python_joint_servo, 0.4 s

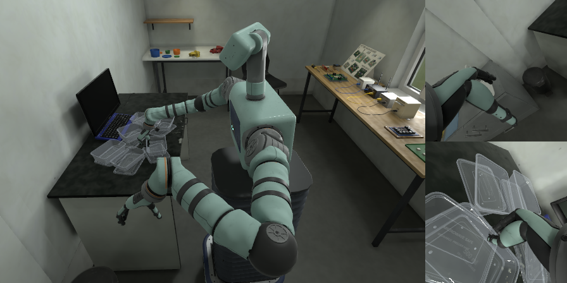R joints 29 51 -22 67 80 -66 6, 517 -441 31, -19 -4 -98, 95 22 -20, 0, tips 13 34 104, 17 43 105, 3 42 105. L joints 38 91 -26 134 89 -84 83, 420 300 303, 0 0 -100, -100 0 0, 81, tips 13 10 103, 18 -89 104, 3 -90 105. Torso joints 280. Base. Camera 270 763 881, -10 -81 -57, -99 12 0
right.servo_j([0.501, 0.896, -0.376, 1.167, 1.396, -1.159, 0.096])
right.gripper.move(0.000)
right.move_thumb(0.013, 0.034, 0.104)
right.move_index(0.017, 0.043, 0.105)
right.move_middle(0.003, 0.042, 0.105)
left.servo_j([0.662, 1.585, -0.450, 2.336, 1.557, -1.462, 1.455])
left.gripper.move(0.081)
left.move_thumb(0.013, 0.010, 0.103)
left.move_index(0.018, -0.089, 0.104)
left.move_middle(0.003, -0.090, 0.105)
torso.move(0.280)
base.move(0.000, 0.000, 0.000)

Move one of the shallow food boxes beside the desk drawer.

right.servo_j([0.485, 0.944, -0.364, 1.248, 1.424, -1.207, 0.156])
right.gripper.move(0.001)
right.move_thumb(0.014, 0.048, 0.098)
right.move_index(0.017, 0.034, 0.101)
right.move_middle(0.003, 0.037, 0.103)
left.move_middle(0.003, -0.089, 0.105)
